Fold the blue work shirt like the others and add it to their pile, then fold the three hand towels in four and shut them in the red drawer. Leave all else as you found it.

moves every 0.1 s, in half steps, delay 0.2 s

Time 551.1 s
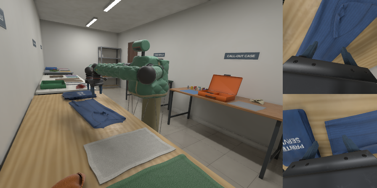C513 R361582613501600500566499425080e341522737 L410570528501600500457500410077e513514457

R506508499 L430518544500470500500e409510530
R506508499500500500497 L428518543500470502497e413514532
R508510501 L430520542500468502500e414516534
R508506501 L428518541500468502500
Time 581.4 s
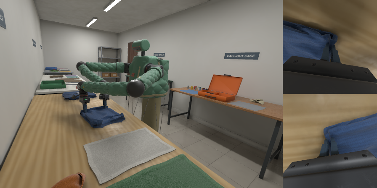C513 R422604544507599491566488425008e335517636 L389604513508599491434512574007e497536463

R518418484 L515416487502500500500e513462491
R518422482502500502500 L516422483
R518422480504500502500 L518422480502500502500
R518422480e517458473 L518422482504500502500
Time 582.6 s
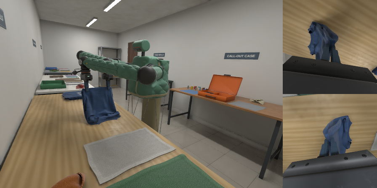C513 R433555530504600496566494425008e344488623 L399555501504600495434506575007e513514457

R507416493502500502500 L505416492
R504418498504500502500 L502418496502500502500
R500418500504500502500 L502418498502500502500e500458504
R500420500504498502500 L502420498504498502500e503440506
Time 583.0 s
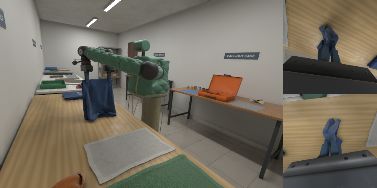C513 R435538528502600498566497425008e348477621 L401538498502600498434503575007e516507456

R496428504502494504500 L502426498504494502500e503446506
R489442509502490504500 L500442498502490504500e495472506
R477456512504484504500 L498454496502482504500e496488504
R466470517504478504500 L494468495504478504500e496496502
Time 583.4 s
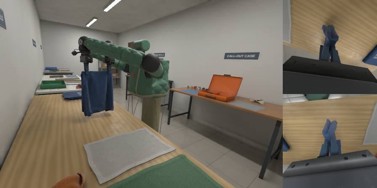C513 R435522528499600500568500427008e351468621 L402522497500600500432500573007e518495457

R462476520504474504500 L494476495504474504500
R460478522504472504500 L494480497504472504500
R460482524504472504500 L496482498502472504500
R460484524504472504500 L496482500502472504500
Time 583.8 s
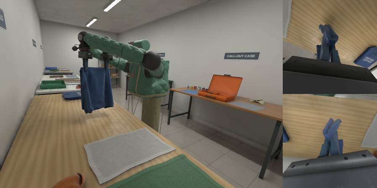C513 R428516531496600502579504439008e350466626 L400516495497600502420496560007e519492458

R458486524504472504500 L494486501502472504500
R454488522504472504500e483514527 L494490501502472504500
R452492520501470506500 L494492503502470504500
R452494520501472506500 L493494505502470504500e496498502
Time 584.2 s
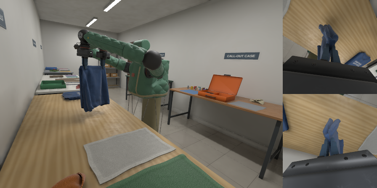C513 R419514535493600503590508457008e347468632 L399513495493600503410493543007e520491458

R452496520501472506500 L495496508501472506500
R450496521502472504500 L495496510501472506500
R450496519502472504500 L493496511502472504500
R450498519501472506500 L491496511502472504500
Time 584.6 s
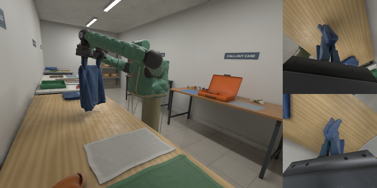C513 R408513539488599503597512477007e343470639 L398513495489599502403488522007e521490458

R450498517499470506500 L493496513499472506500
R448496517499470506500e485518533 L493496515499470506500
R446496517499472506500e485516535 L492496519499470506500
R446496517499472506500 L492496521499472506500
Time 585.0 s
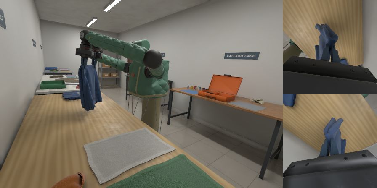C513 R397513542485599500599515498007e340474646 L396513497485599500401485502007e521490458

R446496515499470506500 L490496521500472504500
R445496513499470506500 L490496519500472504500
R445496513499472506500 L488496521500472504500e479492506
R447496513499472506500 L490498523497472506500
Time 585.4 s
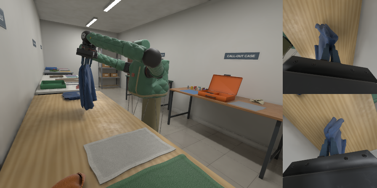C513 R386513545481598496596520519007e337476655 L394513501482598496404481481007e519488458

R449496513497472506500 L487496529497470506500
R447496513497472506500 L487494531497470506500
R447496511498472504500 L485496531498472504500
R447496509498472504500e491522533 L487498529498472504500
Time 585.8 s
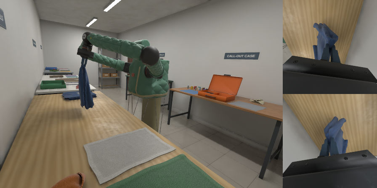C513 R374513547478597491590523538007e334480663 L391513505479597491411477461007e516485460

R447496509497472506500e493520531 L487498531498472504500
R453496508497474506500e493520527 L487496529498474504500
R465496507498480504500e494518518 L492494521498480504500
R478494504500488502500 L497496514500488502500
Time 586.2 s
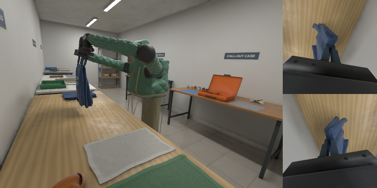C513 R362513549478596485579527555007e332483672 L388513511479597485421474445007e511482462

R492496501500494502500 L501496506500494502500
hold
hold
hold
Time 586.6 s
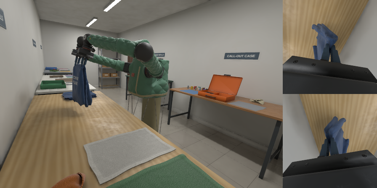C513 R358513549478596483574528561007e332485676 L387513514479596482426472439007e508480463

hold
hold
R504496500 L504498500
R506496501
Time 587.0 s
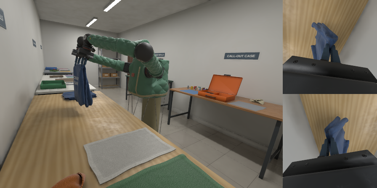C513 R358513549478596483574528561007e332485676 L387513514479596482426472439007e508480463

hold
L504496500
hold
hold
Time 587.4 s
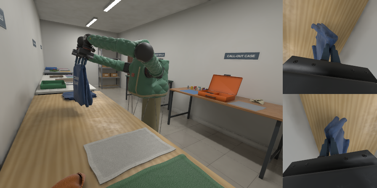C513 R358513549478596483574528561007e332485676 L387513514479596482426472439007e508480463

hold
hold
hold
hold
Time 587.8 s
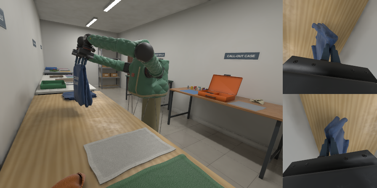C513 R358513549478596483574528561007e332485676 L387513514479596482426472439007e508480463

hold
hold
hold
hold
hold
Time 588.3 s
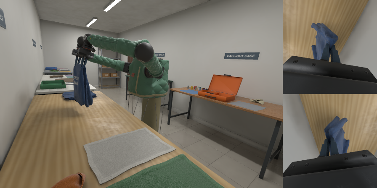C513 R358513549478596483574528561007e332485676 L387513514479596482426472439007e508480463

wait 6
B500499500
B499496500
B497490500
B496483500
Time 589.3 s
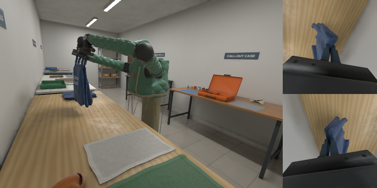C513 R358513549478596483574528561007e332485676 L387513514479596483426472439007e508480463

B494476500
B492470500
B490464500
B489459500
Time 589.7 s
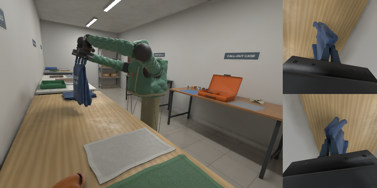C513 R355513556477596483574528561007e329485682 L384513521478596483426472439007e505480469

B487454500
B486450499
B485445499
B485442500
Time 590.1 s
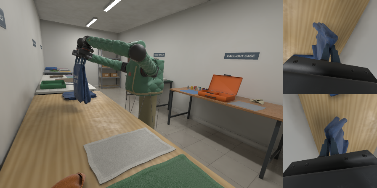C513 R346513573478596483574528561007e321485698 L375513538478596483426472439007e497480485

B484440500
B483438500
B483437499
B483436499
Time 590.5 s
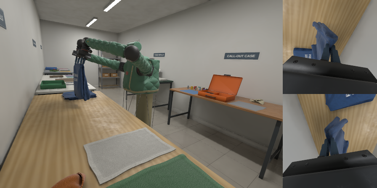C513 R336513593478596483574528560007e310485720 L365513558479596483426472439007e486480508

B483435500
B483436500
B483438500
B484441499
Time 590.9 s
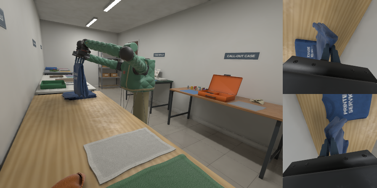C513 R322513622478596483574528560007e298485745 L351513586479596482426472439007e473480533

B485445500
B486447500
B487451500
B488457499
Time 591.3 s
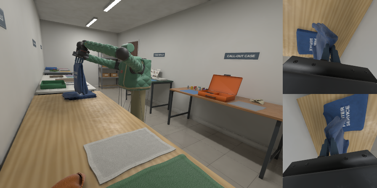C513 R312513643478596483575528560007e286485769 L341513607479596482426472439007e462480556

B490463500
B492468500
B493474500
L504498496 B494480500
